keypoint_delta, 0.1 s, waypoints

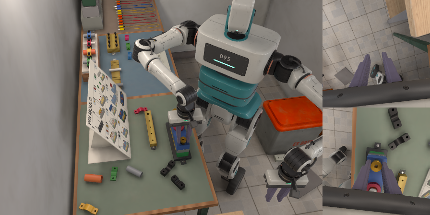R 94 985 742, 1 100 0, -99 1 -14, 28. L 425 1022 496, 0 100 0, -100 0 0, 31. Base. Camera 1110, 0 73 69, 100 0 0

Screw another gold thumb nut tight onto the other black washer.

R500500500472499488528499512 L501500500498500500498500500 B500500500
